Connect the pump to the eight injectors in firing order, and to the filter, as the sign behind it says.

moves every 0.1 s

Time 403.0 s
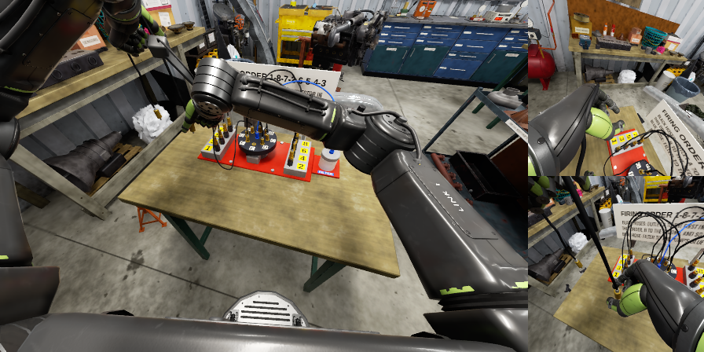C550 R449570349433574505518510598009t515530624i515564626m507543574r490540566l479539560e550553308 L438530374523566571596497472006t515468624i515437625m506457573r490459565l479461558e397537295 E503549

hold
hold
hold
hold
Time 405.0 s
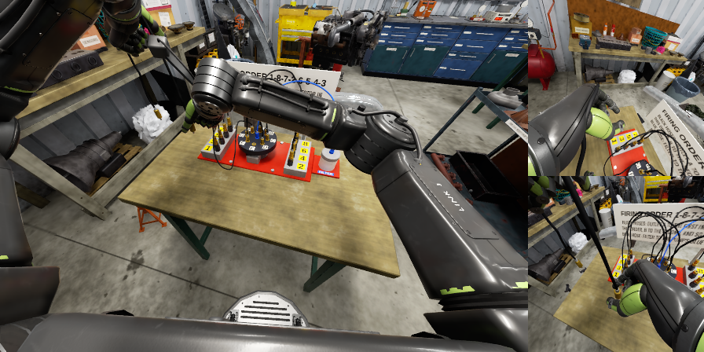C550 R449570349433574504518510598009t515530624i515564626m507543574r490540566l479539560e551552308 L438530374523566571596497472006t515468624i515437625m506457573r490459565l479461558e397537295 E503549

hold
hold
hold
hold
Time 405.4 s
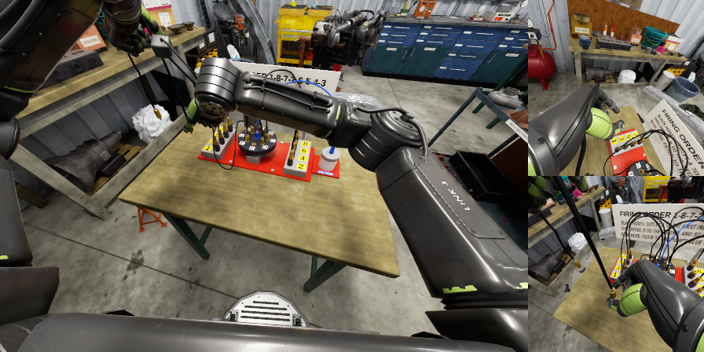C550 R450570349433574505518510598009t515530624i515564626m507543574r490540566l479539560e552551309 L438530374523566571596497472006t515468624i515437625m506457573r490459565l479461558e397537295 E503549

hold
hold
hold
hold
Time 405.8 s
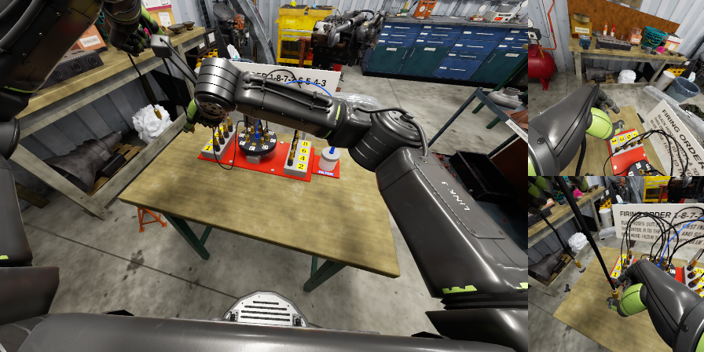C550 R450570349433574505518510598009t515530624i515564626m507543574r490540566l479539560e552551309 L438530374523566571596497472006t515468624i515437625m506457573r490459565l479461558e397537295 E503549

hold
hold
hold
hold
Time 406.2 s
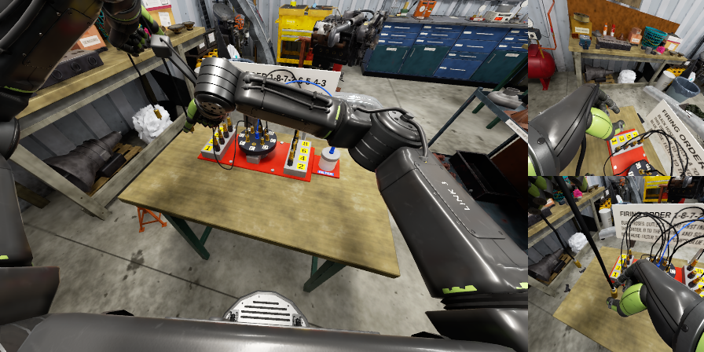C550 R450570349433574505518510598009t515530624i515564626m507543574r490540566l479539560e552551309 L438530374523566571596497472006t515468624i515437625m506457573r490459565l479461558e397537295 E503549

hold
hold
hold
hold
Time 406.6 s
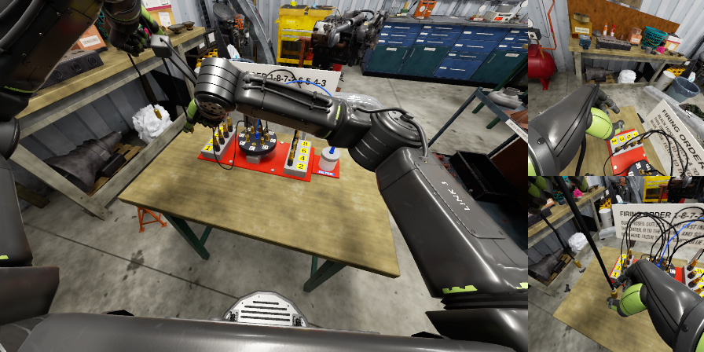C550 R450570349433574505518510598009t515530624i515564626m507543574r490540566l479539560e552551308 L438530374523566571596497472006t515468624i515437625m506457573r490459565l479461558e397537295 E503549

hold
hold
Re499496500
R502499499t500504500i501494500
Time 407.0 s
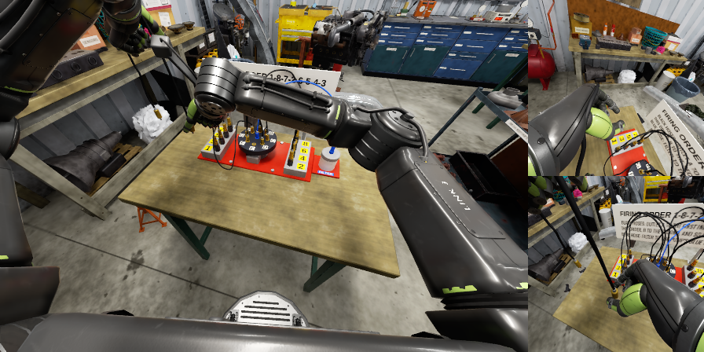C550 R450570349433574505518510598009t515530624i515564626m507543574r490540566l479539560e552550308 L438530374523566571596497472006t515468624i515437625m506457573r490459565l479461558e397537295 E503549

hold
Ri501494500
Rt499503501i500494500
Rt500501500i500496499
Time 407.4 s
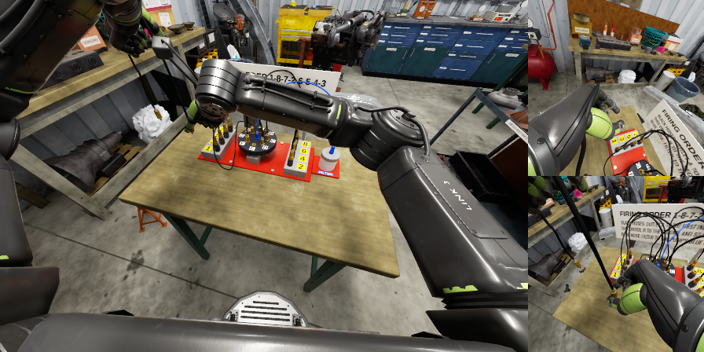C550 R450570349433574505518510598004t515533624i516559626m507543574r490540566l479539560e552550308 L438531374523566571596497472006t515468624i515437625m506457573r490459565l479461558e397537295 E503549

Rt501506498i501493497m500500498r500500498l500500498
Rt501507497i501493497m500500497r500500497
Rt501511497i501491497m500500497l501500497
Rm500500497r500500497
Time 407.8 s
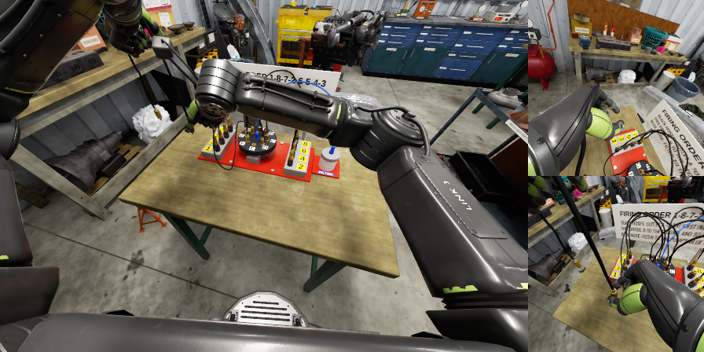C550 R450570349433574505518510598002t515533624i516557625m507543572r490540564l479539558e552550308 L438531374523566571596497472006t515468624i515437625m506457573r490459565l479461558e397537295 E503549

Ri502490498m500500497r500500497l501501497
Ri502490497m500500497
Rt501511497i502487496m500500497r500500497l500500498e498498500 Lt500499500i500501500
R501502499t502518494i503481492m500500497r500500497l500500498e498495500 L500502498t501494499i501506498m500500499
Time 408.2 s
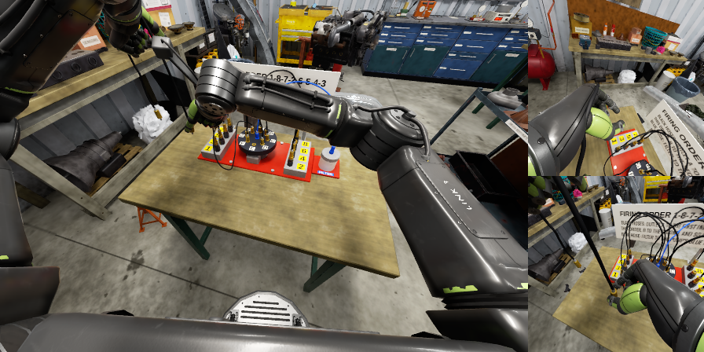C550 R450570349433574504518510598002t515534624i516557626m507544568r490540561l479540555e552550308 L438531374523566571596497472006t515468624i515437625m506457573r490459565l479461558e397537295 E503549

R500507499t502522492i503478491m500500497l500500498e498495500 L498507498t501488497i502512496m500500497r500500497l500500498
R499511500500501499500t502523491i504477490m500500497r500501498l500501498e499493499 L495511498t501487496i502513496
R498514500t503523491m500500497l500501498e498492499 L494515498501500500500i501507498m500500497l501500497
R497519501500500499500t503517493i501482491m500501498r499501498e495497500 L492520497t500497499i500502500m500500497r500500497
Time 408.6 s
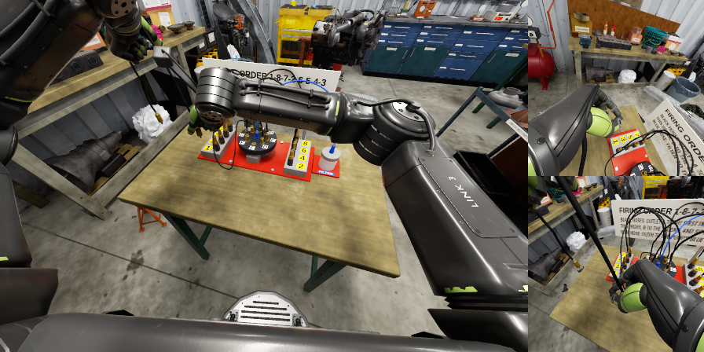C550 R450574350434575505519510598000t513541622i519549624m507544565r491540558l479540553e552546308 L436534374523566572596497472000t516459621i517447622m506457570r490459562l479460556e394540294 E503549

R496523501500500498500t505519492i503480489r499501499l500501499e494503500 L491524497501500500500t500501501i500499501m500500497l501499498
R498522501t502499502i499502501m499500511r500499509l500498508e495506500 L492522498t500503501i500497501m500500497r500500497l500500498
Rt503500502i499502502r500499509e498505500 L496511498t500503501i499497501r500499498l500499498
R502500499t503501502 Lt500503501i499497501m500499499r500499499l500499500
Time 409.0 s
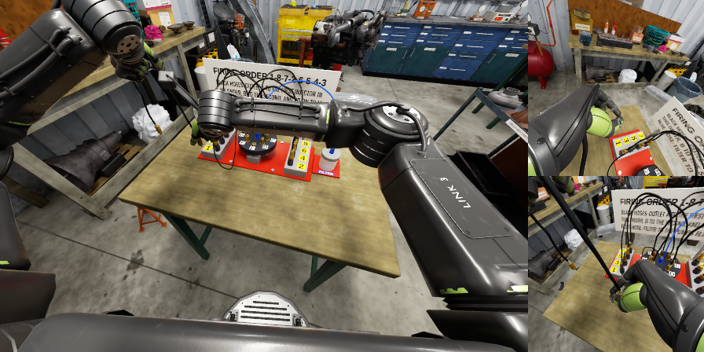C550 R448583350436576505519510598000t513540624i517551625m506543572r490540564l479539558e551548308 L432544374523565572596497472000t516461622i517445624m506456567r490459559l479460553e390545290 E503549

Rt502503500i500499500 L503497498t500503501i499497501m500500501r500500501l500500501
Rt503514495i502486494m500500498r500500499l501501499 Lm500500503r500500503l500501502
Rt504523491i504478490m501500497r500500497l501500497 Lt500502501i500498501l500501503
Rt503517494i503484494 Li500498501m500500503r500500503
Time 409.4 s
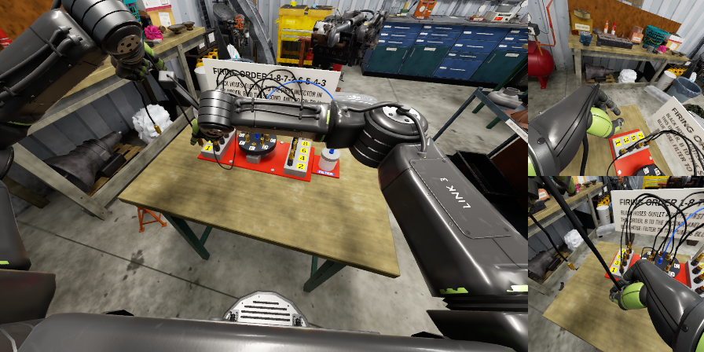C550 R448583350436576505519510598000t513542624i517550625m506544573r490540565l479539558e551548308 L432544374523565572596497472000t515464623i516442625m506456569r490459561l479460555e390545291 E503549

Rt503514495i502487495m500500497r500500497l501500497 Lm500500503l500500502
Rm500500497r500500497 Lr500501502
Rt503503500i500499500m500500497l500500498 Lm500500502l500500501
Rt503502500i500502501r500501499l500501499
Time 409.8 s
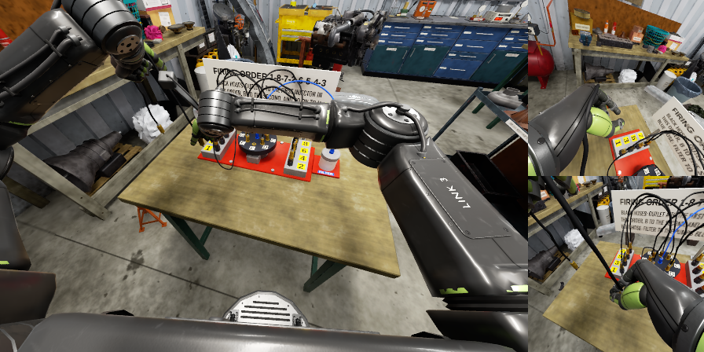C550 R448583350436576505519510598000t512541624i517550625m506544569r490540561l479539555e551548308 L432544374523565572596497472001t515464624i516440625m506457572r491460564l478460557e390545291 E503549

Rt504512497i502491497 Lr499500501l501500501
Rt503515495i502488495m500500498r500501499l500501499
Ri502487495m500500497r500501498l500501498 Lm500500501
Rt503512496i501489496
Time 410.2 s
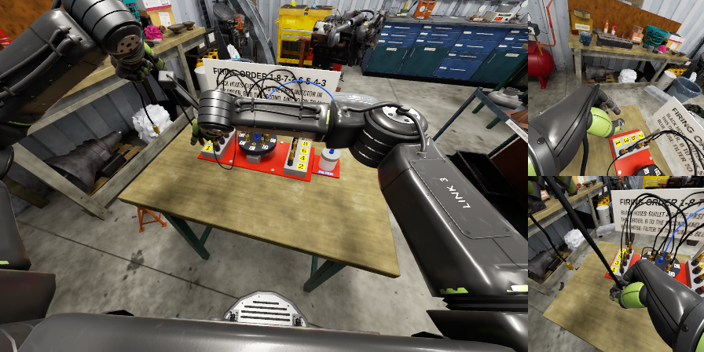C550 R448583350436576505519510598000t512542624i517551625m506544567r490541560l479541554e551548308 L432544374523565572596497472001t515464624i516440625m506457572r490460564l479460558e390545291 E503549

Rt504515495i503486495m500501498r500501498
Rt504514495i502486495m500501498r499501498l500500499
Rt504510497i501491497m500500499
Rt503501500i498500500m500499503r500500502l500499502
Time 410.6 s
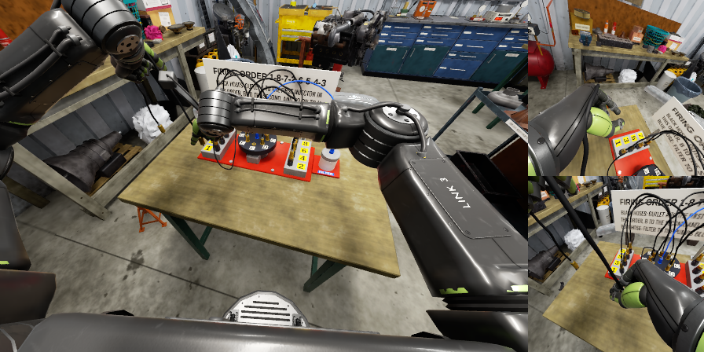C550 R448583350436576505519510598000t512542625i517550625m506545564r490542558l478541552e551548308 L432544374523565572596497472001t515464624i516440625m506457573r490460564l479460558e390545291 E503549

Rt503501500m500499506r500499505l501499504
Rt503509497i501493497l501499504
Rt503515495i502486495m500500502r500500501l500500501
Rt504518494i503484494m500500498r500500498l500501498
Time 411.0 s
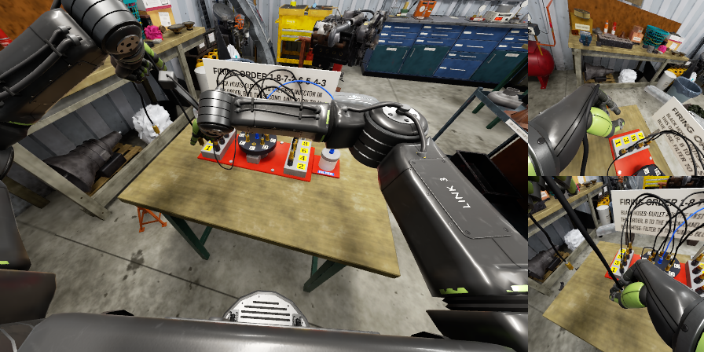C550 R448583350436576505519510598000t512542625i517551625m506544570r490541562l479540556e551548308 L432544374523565572596497472001t515464624i516440625m506457573r490460564l479460558e390545291 E503549

Rt504520492i503481492m500500497
Rt503505499i500496499m500500497r500501497l500501498
Rt503500500i497501500m500500501r500500501l501499501
Rt503503499i498498499m500500504r500499503l501499503
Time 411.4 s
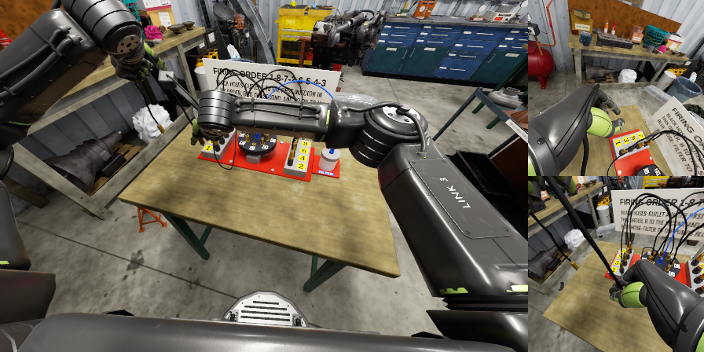C550 R448583350436576505519510598000t512542625i518551626m507544567r490542559l478541554e551548308 L432544374523565572596497472001t515464624i516440625m506457573r490460564l479460558e390545291 E503549

Rt504511496i501489496m500500503r500499502l501499502
Rt503516494i502485494m500500499r500500499l500500499
Rt504517494i503484494m500500497r500500497
Rt504513495i502487495m500500497l500500498
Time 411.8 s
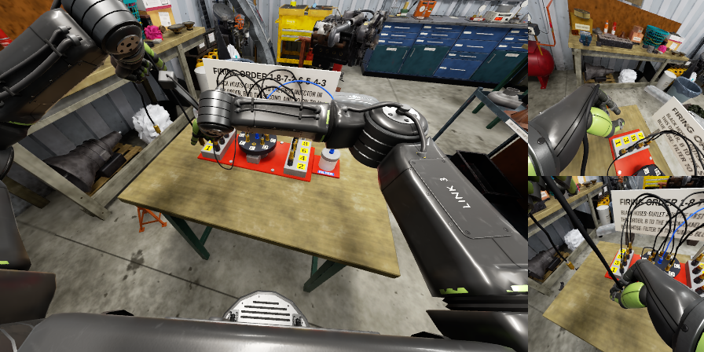C550 R448583350436576505519510598000t512543624i518551625m507544568r490541560l479540555e551548308 L432544374523565572596497472001t515464624i516440625m506457573r490460564l479460558e390545291 E503549

Rt504512496i501488495m500500497r500501497l500501498
Rt502500500i496501500m500500499r500501500l500501500
Rm500500503r500500503l501500502
Rm500500506r500499505l501499504
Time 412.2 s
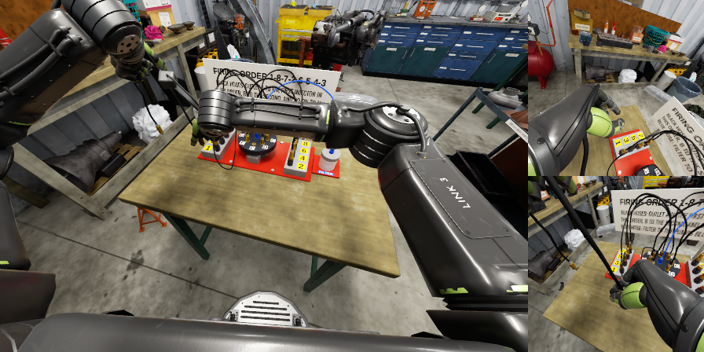C550 R448583350436576505519510598000t511540625i517551625m507543567r490541560l478541554e551548308 L432544374523565572596497472001t515464624i516440625m506457573r490460564l479460558e390545291 E503549

Rt505514496i502489496m500500504
Rt504515495i502486495m500500499r500501499l500500499
Rt504513496i502488496m500500497r500500497
Rt504509497i501493497m500500497
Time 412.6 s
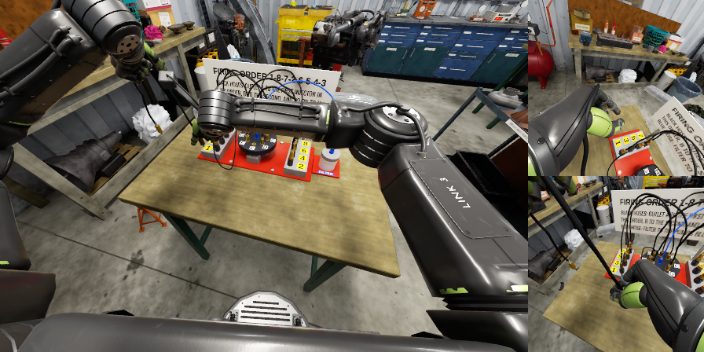C550 R448583350436576505519510598000t511542624i517550625m507543570r490541562l479540556e551548308 L432544374523565572596497472001t515464624i516440625m506457573r490460564l479460558e390545291 E503549

Rt504505499i500497499m500500499r499500500
Rt505512496i502490496m500500501l500500501
Rt505515495i503486495m500501499r500501499l500501499
Rt504514495m500501498r500501498l500501498
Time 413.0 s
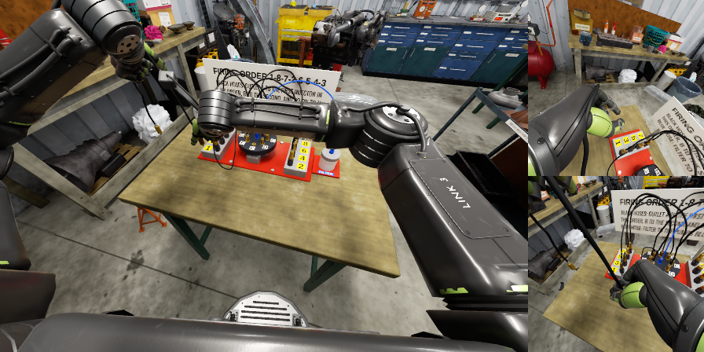C550 R448583350436576505519510598000t512542624i517551625m507543568r490541561l478540555e551548308 L432544374523565572596497472001t515464624i516440625m506457573r490460564l479460558e390545291 E503549

Ri501487495m500500497r500501497
Rt503501500i497500500m500500499r500500499l501500500
Rt503500500i497502500m500499503r500499503l501499503
Ri499501500m500500506r500499505l501499504
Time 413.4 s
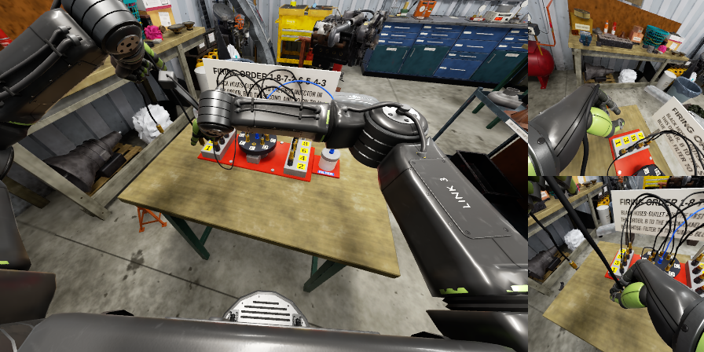C550 R448583350436576505519510598000t512541625i517551625m507544566r490541559l479541554e551548308 L432544374523565572596497472001t515464624i516440625m506457573r490460564l479460558e390545291 E503549

Rt504509497i501493497m500500504
Rt503503499i499500500m500500503l500499502
Rm500500502r500500502l500499502
Rm500500503
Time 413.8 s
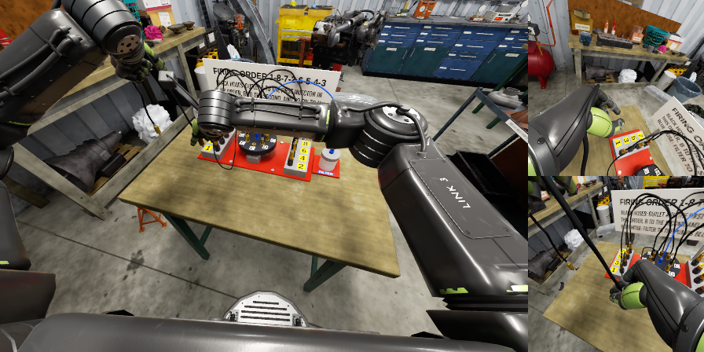C550 R448583350436576505519510598000t512540625i517550625m507544571r490541563l479539558e551548308 L432544374523565572596497472001t515464624i516440625m506457573r490460564l479460558e390545291 E503549

Rt504514496i502490496m500500501r500500501
Rt504516495i502486495m500500497r500500497l501500497
Rt505517495i503484494
Rm500500497
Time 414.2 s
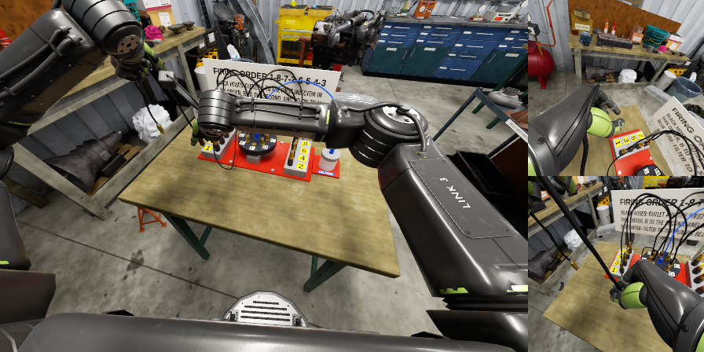C550 R448583350436576505519510598000t511541625i517548625m507544571r490541563l479539557e551548308 L432544374523565572596497472001t515464624i516440625m506457573r490460564l479460558e390545291 E503549

Rt504502500i499502501l500501499
Rt506518494i503487494
Rm500500497r500501498l500501499
Rr500500497l500501498
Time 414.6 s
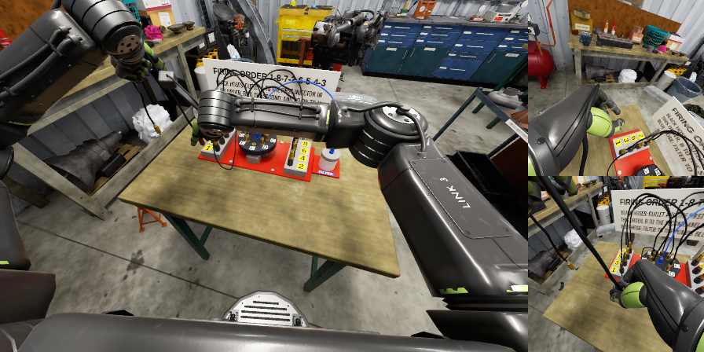C550 R448583350436576505519510598000t510540625i517546624m507544569r490541561l479540555e551548308 L432544374523565572596497472001t515464624i516440625m506457573r490460564l479460558e390545291 E503549

Rm500500497r500500497
Rm500500497r500501497l500501498
Rl500501498
Rm500501498
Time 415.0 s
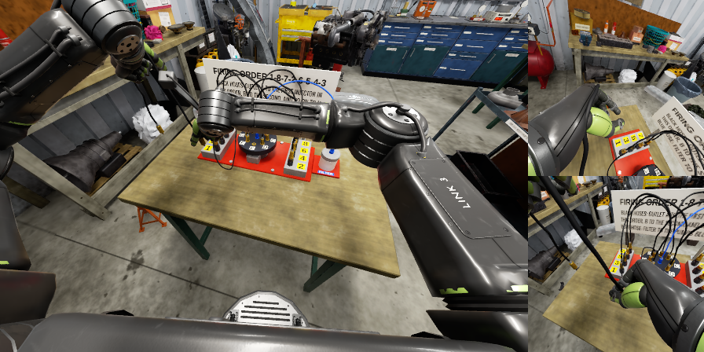C550 R448583350436576505519510598000t510540625i518546624m507544565r490542557l478541552e551548308 L432544374523565572596497472001t515464624i516440625m506457573r490460564l479460558e390545291 E503549

Rm500501498r499501498l500501498
hold
hold
hold
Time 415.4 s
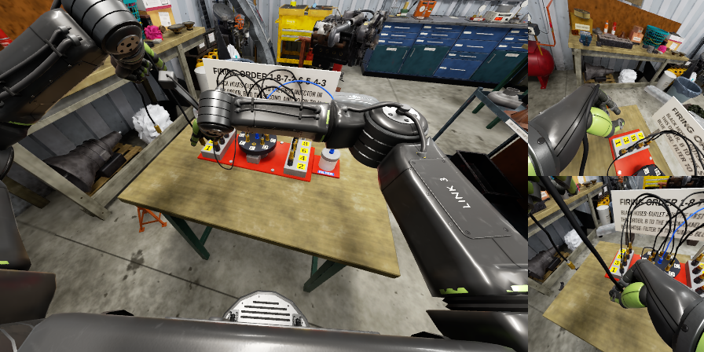C550 R448583350436576505519510598000t510540625i518546624m507545563r490543556l478542551e551548308 L432544374523565572596497472001t515464624i516440625m506457573r490460564l479460558e390545291 E503549

hold
hold
hold
hold
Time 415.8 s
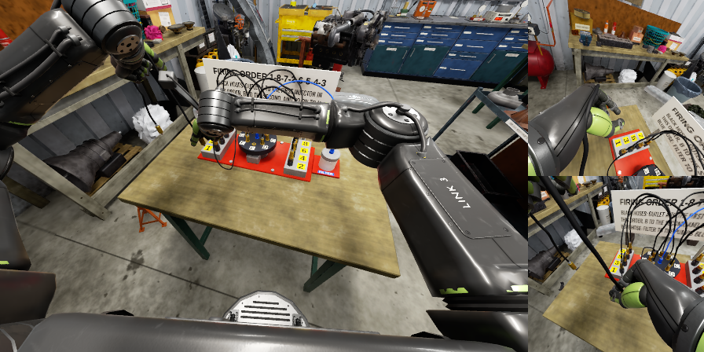C550 R448583350436576505519510598000t510540625i518546624m507545563r490543556l478542551e551548308 L432544374523565572596497472001t515464624i516440625m506457573r490460564l479460558e390545291 E503549

hold
hold
hold
hold
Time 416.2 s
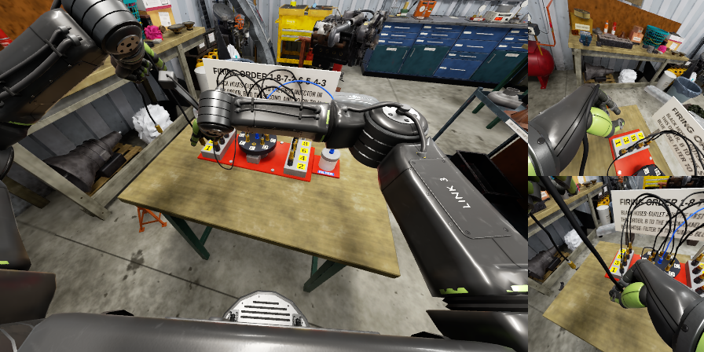C550 R448583350436576505519510598000t510540625i518546624m507545563r490543556l478542551e551548308 L432544374523565572596497472001t515464624i516440625m506457573r490460564l479460558e390545291 E503549

hold
hold
hold
hold
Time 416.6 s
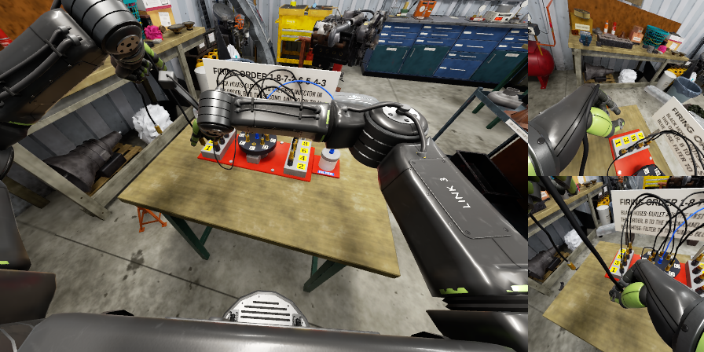C550 R448583350436576505519510598000t510540625i518546624m507545563r490543556l478542551e551548308 L432544374523565572596497472001t515464624i516440625m506457573r490460564l479460558e390545291 E503549

hold
hold
hold
hold
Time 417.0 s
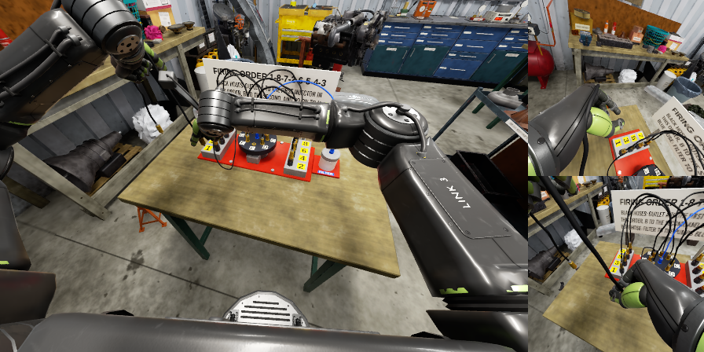C550 R448583350436576505519510598000t510540625i518546624m507545563r490543556l478542551e551548308 L432544374523565572596497472001t515464624i516440625m506457573r490460564l479460558e390545291 E503549

hold
hold
hold
hold
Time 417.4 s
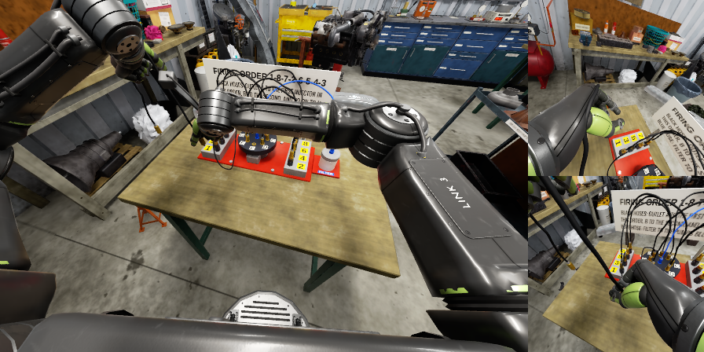C550 R448583350436576505519510598000t510540625i518546624m507545563r490543556l478542551e551548308 L432544374523565572596497472001t515464624i516440625m506457573r490460564l479460558e390545291 E503549

hold
hold
hold
hold
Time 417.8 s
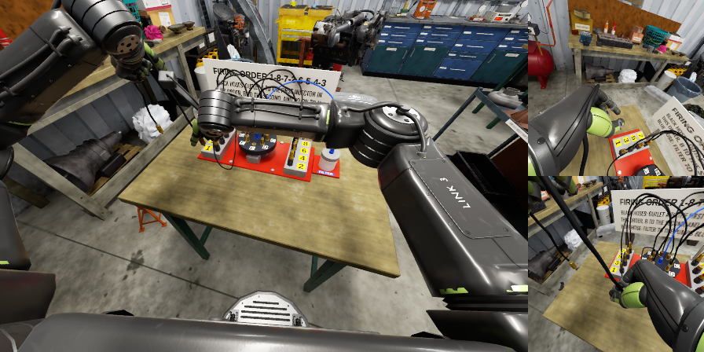C550 R448583350436576505519510598000t510540625i518546624m507545563r490543556l478542551e551548308 L432544374523565572596497472001t515464624i516440625m506457573r490460564l479460558e390545291 E503549

hold
hold
hold
hold
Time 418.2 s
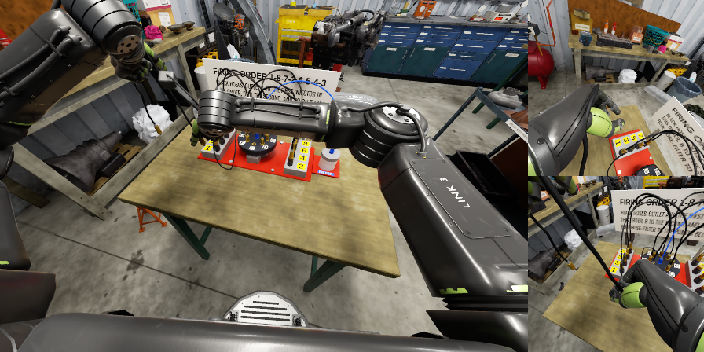C550 R448583350436576505519510598000t510540625i518546624m507545563r490543556l478542551e551548308 L432544374523565572596497472001t515464624i516440625m506457573r490460564l479460558e390545291 E503549

hold
hold
hold
hold
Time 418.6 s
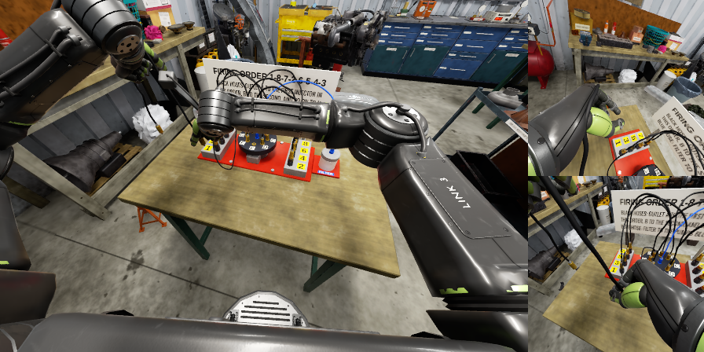C550 R448583350436576505519510598000t510540625i518546624m507545563r490543556l478542551e551548308 L432544374523565572596497472001t515464624i516440625m506457573r490460564l479460558e390545291 E503549

hold
hold
hold
hold
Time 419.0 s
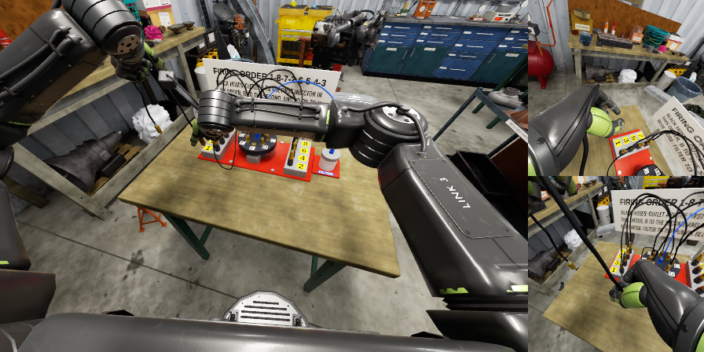C550 R448583350436576505519510598000t510540625i518546624m507545563r490543556l478542551e551548308 L432544374523565572596497472001t515464624i516440625m506457573r490460564l479460558e390545291 E503549

hold
hold
hold
hold
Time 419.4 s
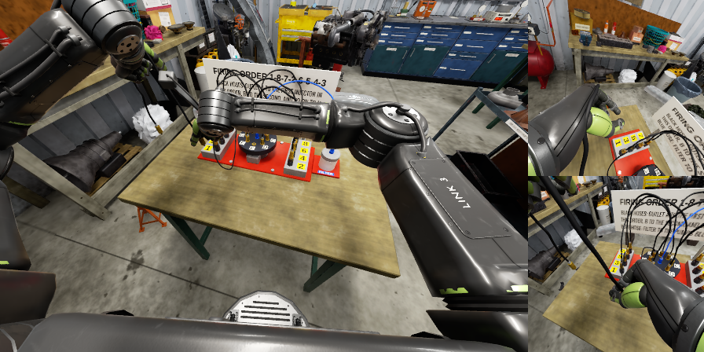C550 R448583350436576505519510598000t510540625i518546624m507545563r490543556l478542551e551548308 L432544374523565572596497472001t515464624i516440625m506457573r490460564l479460558e390545291 E503549

hold
hold
hold
hold
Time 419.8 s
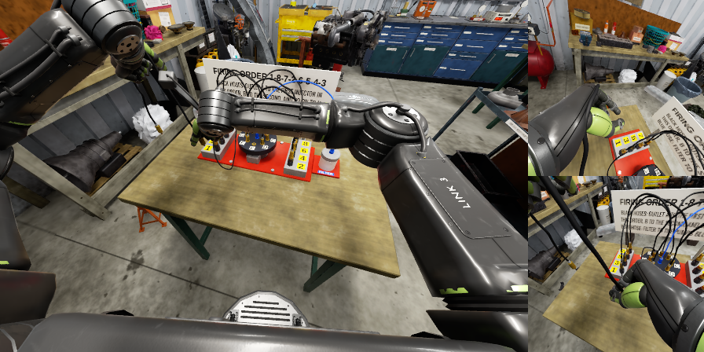C550 R448583350436576505519510598000t510540625i518546624m507545563r490543556l478542551e551548308 L432544374523565572596497472001t515464624i516440625m506457573r490460564l479460558e390545291 E503549

hold
hold
hold
hold
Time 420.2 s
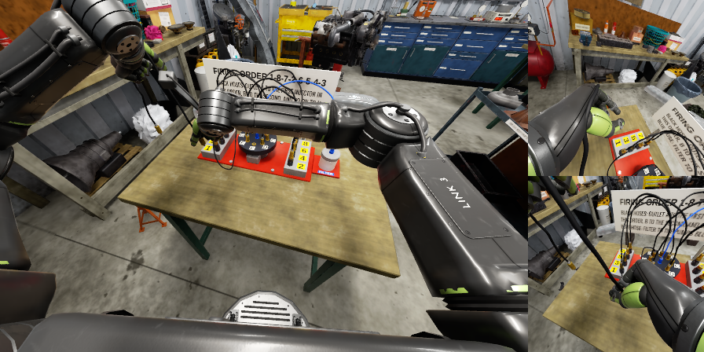C550 R448583350436576505519510598000t510540625i518546624m507545563r490543556l478542551e551548308 L432544374523565572596497472001t515464624i516440625m506457573r490460564l479460558e390545291 E503549

hold
hold
hold
hold
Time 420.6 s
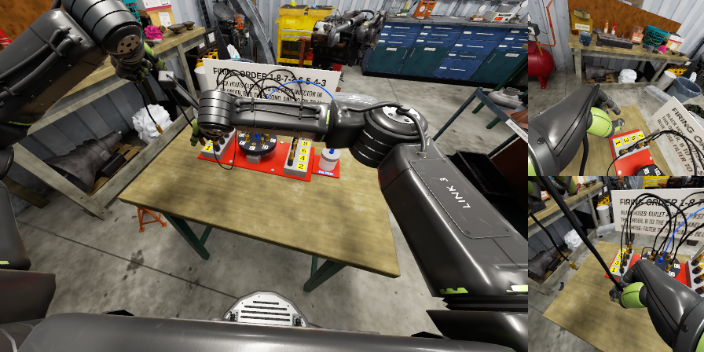C550 R448583350436576505519510598000t510540625i518546624m507545563r490543556l478542551e551548308 L432544374523565572596497472001t515464624i516440625m506457573r490460564l479460558e390545291 E503549

hold
hold
hold
hold
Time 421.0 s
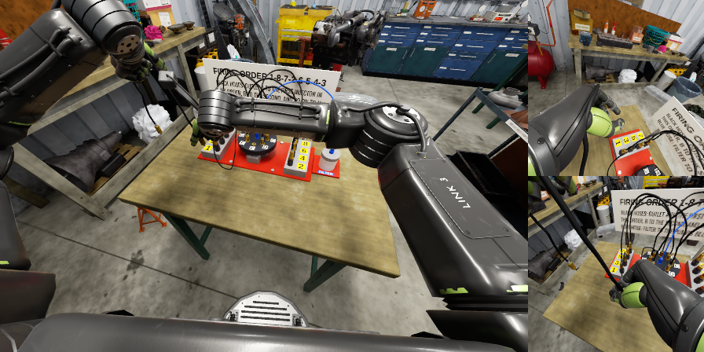C550 R448583350436576505519510598000t510540625i518546624m507545563r490543556l478542551e551548308 L432544374523565572596497472001t515464624i516440625m506457573r490460564l479460558e390545291 E503549

R500505499 L501505498
R498513499 L500512498
R497520498 L499520499
R496524498 L499524500
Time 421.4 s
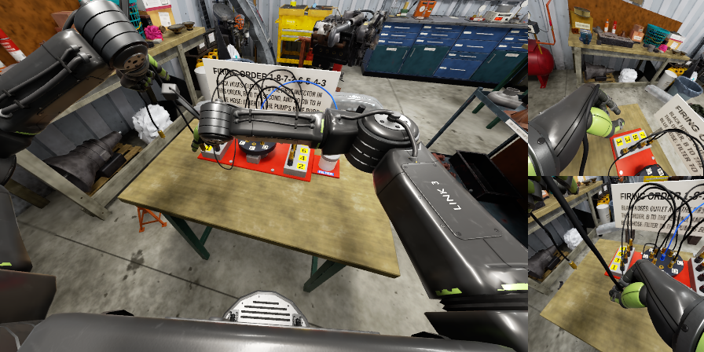C550 R447590350436576505519510598000t510540625i518546624m507545563r490543556l478542551e550551308 L431551374523565572596497472001t515464624i516440625m506457573r490460564l479460558e389547290 E503549

R495527498 L499528499
R494530498e491516499 L499529499
R494531498e492521498 L499530498
R495530499e492528497 L499530498
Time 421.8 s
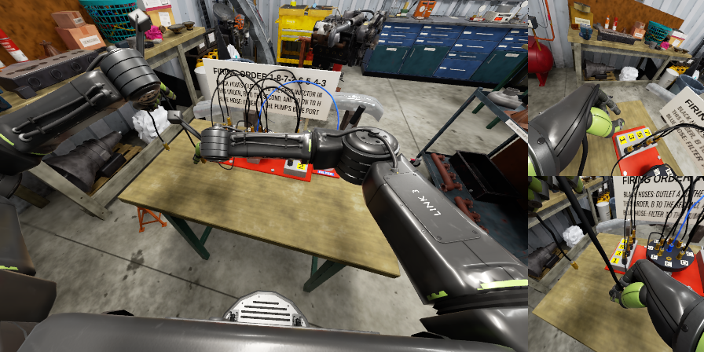C550 R444603350436576505519510598000t510540625i518546624m507545563r490543556l478542551e547559308 L431564373523565572596497472001t515464624i516440625m506457573r490460564l479460558e387553288 E503549

R495530498e492529496 L499530499
R496530498t507522492i503486493 L499530499
R496530498t507525491i503483491e492528494 L500530498e497509494
R496531498t508528489i504480489e492530492 L501531498
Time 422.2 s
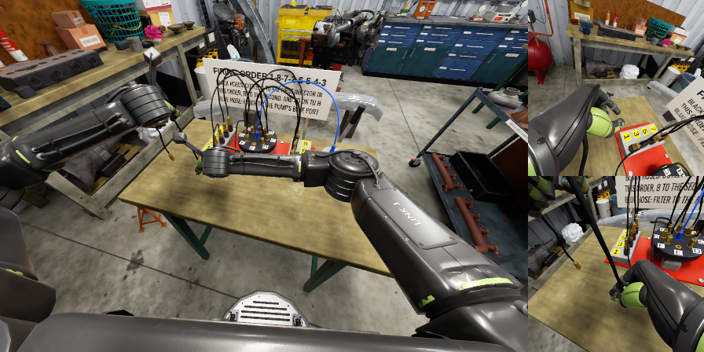C550 R442617350436576505519510598000t509543624i518547624m507545563r490543556l478542551e544571306 L430578373523565572596497472001t515464624i516440625m506457573r490460564l479460558e385558285 E503549

R497531497t509529488i505476487e492525492 L501530498
R499531497t510529487i505475486e494525491 L502530497
R501529497i504480487e496527490 L505528496
R503527495t509520491i503486491 L507526496
